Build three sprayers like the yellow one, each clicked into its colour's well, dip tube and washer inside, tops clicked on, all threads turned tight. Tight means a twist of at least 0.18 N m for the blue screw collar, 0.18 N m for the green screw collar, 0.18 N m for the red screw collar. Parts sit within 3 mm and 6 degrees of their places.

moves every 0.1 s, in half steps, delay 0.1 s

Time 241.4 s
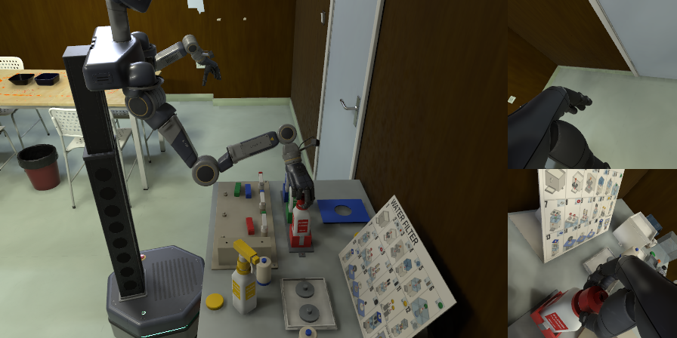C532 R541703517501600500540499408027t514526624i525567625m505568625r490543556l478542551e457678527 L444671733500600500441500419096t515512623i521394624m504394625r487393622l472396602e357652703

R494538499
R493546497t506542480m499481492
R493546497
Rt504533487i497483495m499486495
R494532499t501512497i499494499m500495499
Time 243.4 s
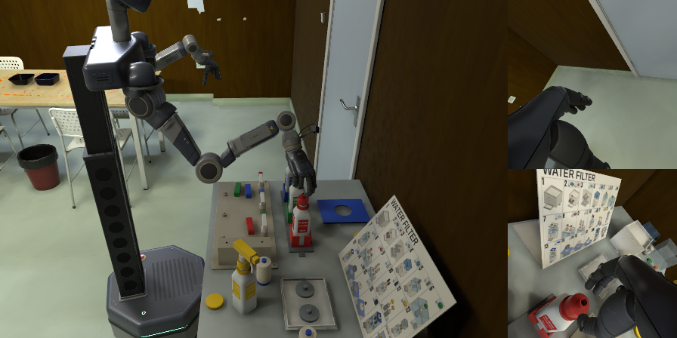C532 R541689518500600500546500411034t515522624i524571625m507571625r490540566l479539559e461675526 L444671733500600500441500419096t515512623i521394624m504394625r487393622l472396602e357652703

R478486524500468500500t500501500i500499500m500499500e480512490
R465506540501462502500t501509498i499495499m499495498r500500499l500501499e463528497
R451524558501454502500t500502500i500499500m500499500r499500500l500501500
R442532567500450500500t500507499i499496499m500496499r500500499l500500499
R440536571500448500500t499498501i500501501m500501501r500500501l500500501
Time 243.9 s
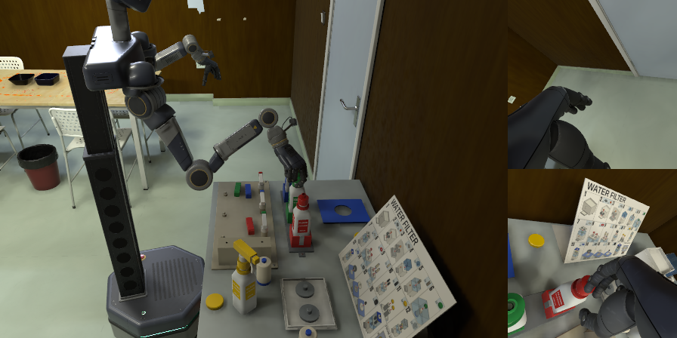C532 R532690529500600500575500434023t515528624i524566625m506566625r490540566l479539559e452681525 L444671733500600500441500419096t515512623i521394624m504394625r487393622l472396602e357652702

R440536573500448500500
R440536573500446500500
R442540569501444502500
R444548565503444500500t500499500r500500499
R451560558502450499500
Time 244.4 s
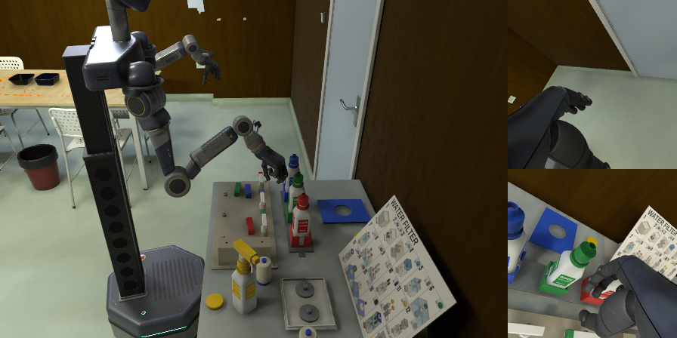C532 R516701548500600500598500479025t515527624i524567626m506567625r490540567l479539560e431691529 L444671733500600500441500419096t515512623i521394624m504394625r487393622l472396602e357652703

R460570547500460500500
R472572530500478500500
R483572517
R490560507
R496544501
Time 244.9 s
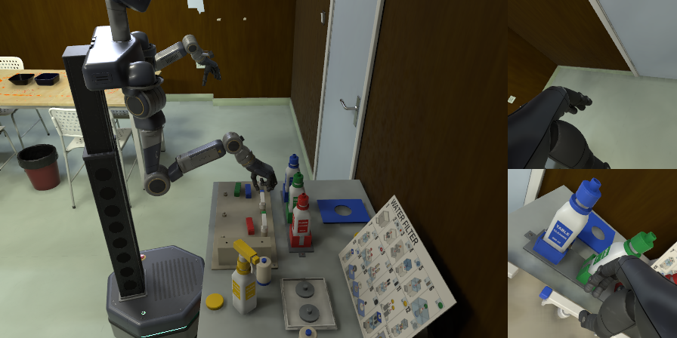C532 R508719559500600500600500503026t515526624i524567626m506567625r490540566l479539560e412694536 L444671733500600500441500419096t515512623i521394624m504394625r487393622l472396602e357652703

R499522498
R499506498
hold
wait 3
R500500497
hold
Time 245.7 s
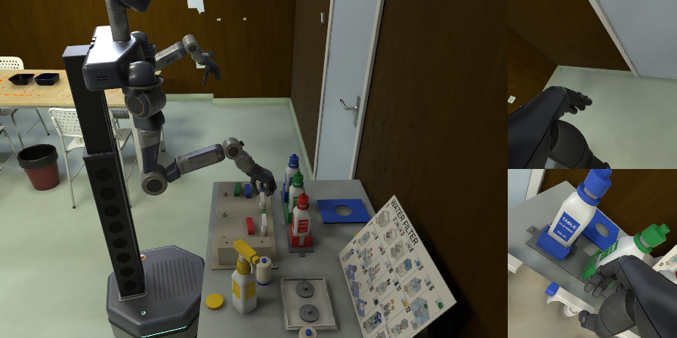C532 R507724559500600500600500503026t515526624i524567626m506567625r490540566l479539560e409694537 L444671733500600500441500419096t515512623i521394624m504394625r487393622l472396602e357652703

R500498497
hold
hold
hold
R498516497
R498530497
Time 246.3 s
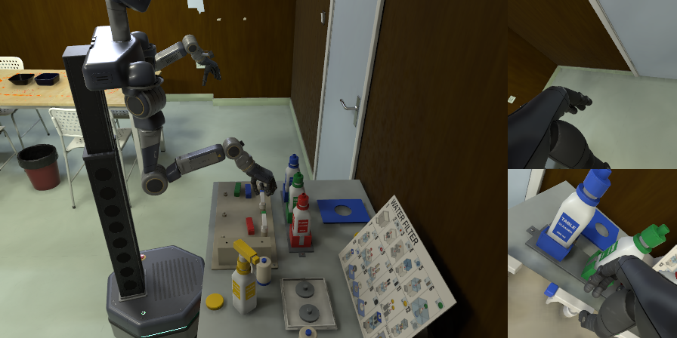C532 R508723559500600500600500503026t515526624i524567626m506567625r490540566l479539560e409694537 L444671733500600500441500419096t515512623i521394624m504394625r487393622l472396602e357652703

R498540497
R500540497t500504500i500494499m500496500
R500532497t500505500i500493499m500495500
R499522498m500495500
R496512498t500504500i500496500m500495500
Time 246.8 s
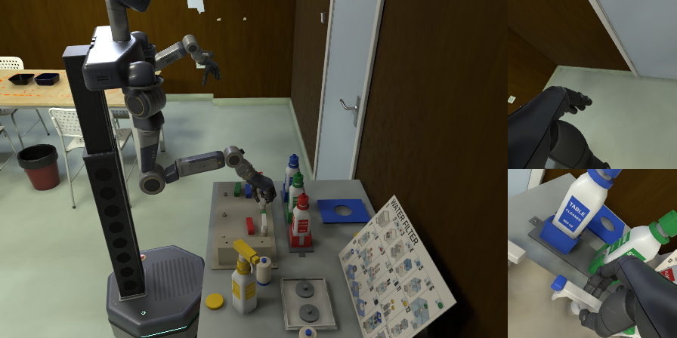C532 R508733559500600500600500503019t515529624i524562625m506564625r490540566l479539560e407694538 L444671733500600500441500419096t515512623i521394624m504394625r487393622l472396602e357652703

Rt500504500i500496500m500495500
R499500498t500504500i500496500m500499499
R499500498t500501500i500499500m500498499
Rt501507498i499498499m500495498r500500499l500500499
Rt502513496i499495498m500492497r500500497l501500497
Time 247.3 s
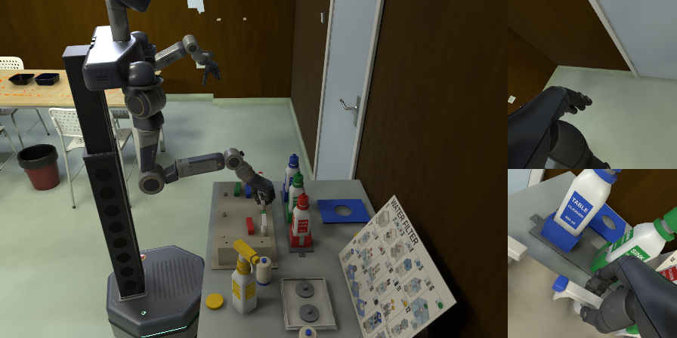C532 R508735559500600500600500503013t514532625i524558626m506562626r490540566l479539560e406694539 L444671733500600500441500419096t515512623i521394624m504394625r487393622l472396602e357652703

Rt502512496
Ri499494498m499491496r500500497l501501497
R499498498r500500497l501500497
R499486498l500500498
R499470498r500500497l500500498
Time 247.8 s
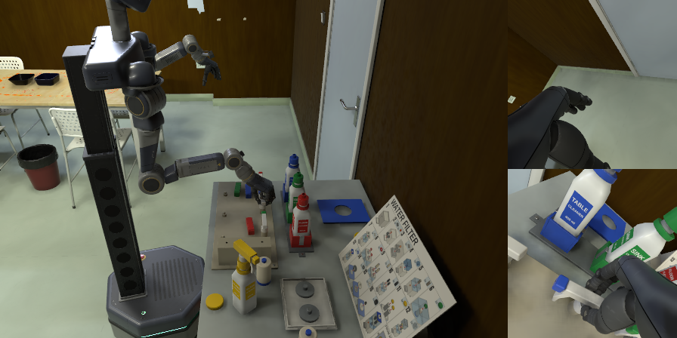C532 R508735558500600500600500503011t515534624i524558625m506561626r490540562l479540556e406694539 L444671733500600500441500419096t515512623i521394624m504394625r487393622l472396602e357652703

R499452498503500500500
R499436498t501511497r500501497l500501498
R500414497503498500500
R504398499503498500500
R516394508504498502500t501512496r500501498l500501498e581494461
